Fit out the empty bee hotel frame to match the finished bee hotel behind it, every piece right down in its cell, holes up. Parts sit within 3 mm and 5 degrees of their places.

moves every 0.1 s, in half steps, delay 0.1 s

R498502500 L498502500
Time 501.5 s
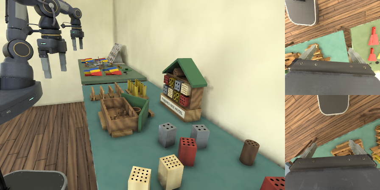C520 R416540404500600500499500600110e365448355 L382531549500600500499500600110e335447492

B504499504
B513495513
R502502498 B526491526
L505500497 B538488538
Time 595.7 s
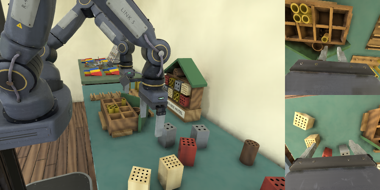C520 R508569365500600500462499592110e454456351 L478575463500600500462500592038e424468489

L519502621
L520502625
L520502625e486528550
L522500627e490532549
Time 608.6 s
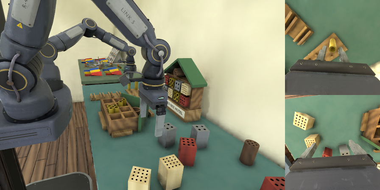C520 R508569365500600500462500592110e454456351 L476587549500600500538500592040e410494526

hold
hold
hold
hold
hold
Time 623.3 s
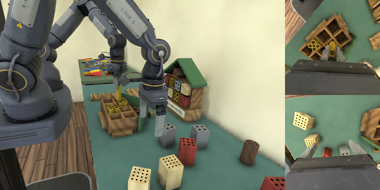C520 R508569365500600500462500592110e454456351 L468567449500600500538500593023e419466492

L500512498
L500512498
L500512498
L500512500
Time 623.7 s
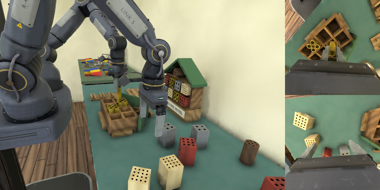C520 R508569365500600500462500592110e454456351 L469570448500600500538500593023e421467491

L500512500
L498512500
L498512500
L498512500
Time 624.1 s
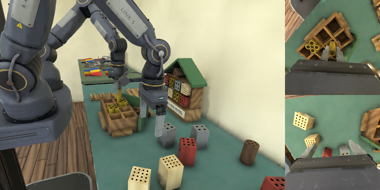C520 R508569365500600500462500592110e454456351 L469572448500600500538500593023e422468491

L498508500
L498504500
hold
hold
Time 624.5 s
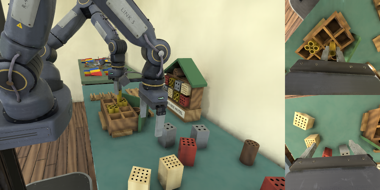C520 R508569365500600500462500592110e454456351 L469574448500600500538500593023e423468491

L498510500
L498522500
L498540500e520520503
L496552501
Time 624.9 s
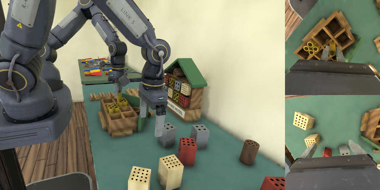C520 R508569365500600500462500592110e454456351 L469577448500600500538500593023e424469491

L496550501
L498538500
L498522500
L498510500500502498515
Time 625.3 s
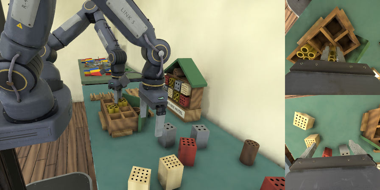C520 R508569365500600500462500592110e454456351 L469586448500600500538500593023e429474490

L498504500500502500506
L498502500500500500500
hold
L498498502
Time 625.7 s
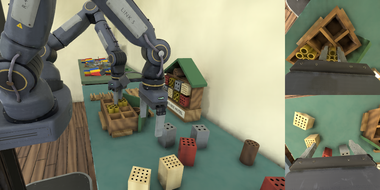C520 R508569365500600500462500592110e454456351 L469587448500600500538500592029e430475490

L498490502
L498478500
L498456500
L497438504500498500500
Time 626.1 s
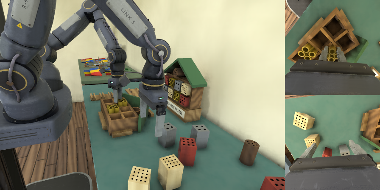C520 R508569365500600500462500592110e454456351 L469583448500600500538500592029e428473490

L491436521500496500500
L483444540500492500540
L475464565500488500540
L470482586500484500540e437482540
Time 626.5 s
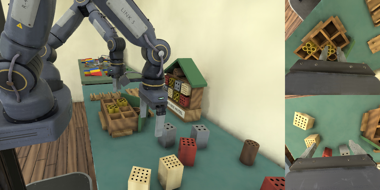C520 R508569365500600500462499592110e454456351 L467570455501600500534500594029e418466493

L461494605500478500540e432486544
R498500498500502500462 L457500613500476500533
R496502489500506500500 L457502619500476500500
R494502475500512500500 L457502619500478502500
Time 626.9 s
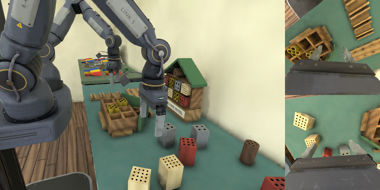C520 R508569365499600500463499593108e454456351 L458569478501600500518500598074e403462502

R492500452500522500500 L457502619500476502500
R487500431500532500500 L458502619500476500500
R484502410500542500500 L459502617502478500500
R482502398498548500500 L457502617502478500500
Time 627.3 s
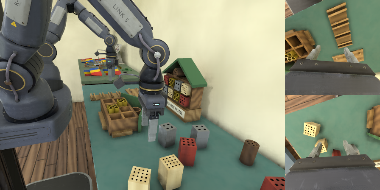C520 R505569352499600501482499598072e451455348 L450569505500600499500501600080e390461507

R484504408500542500500 L460502611500478500500
R486508425500534500500 L463502603500478500500
R491522446498524500500 L471502580502484500500e481510515
R494538465498516500500 L479502557502488500500
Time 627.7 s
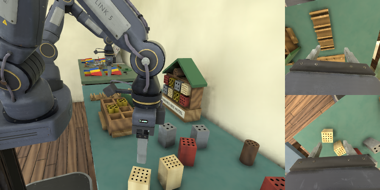C520 R502570334499600500511500599072e449455343 L441569528500600499484501599080e383462510

R495550479500510500500 L485502540
R498554489 L490500523500496500500
R499544496 L494502511
R498526498 L497502506
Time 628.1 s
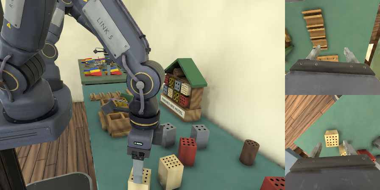C520 R502581330499600500517500598072e455460342 L439569536500600499479501598080e381463512

R498512500
hold
hold
hold
R498506500500502498500
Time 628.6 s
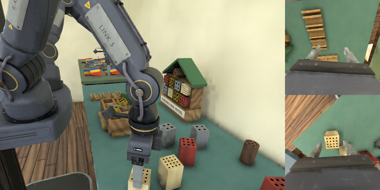C520 R502583330499600500517500598072e458461341 L439569536500600500479500598080e381463512

R498512500
R498520498
R498526498
R496524499
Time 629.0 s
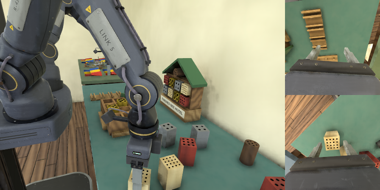C520 R502586330500600500518500598072e459462341 L439569536500600500479500598080e381463512

R498516500500500500470
R498508500
hold
hold
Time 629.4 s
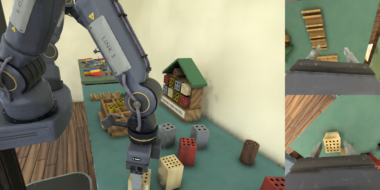C520 R501589330500600500518500598065e461464341 L439569536500600500479500598080e381463512

hold
hold
R498500500
R498490500
R498478500500500500490
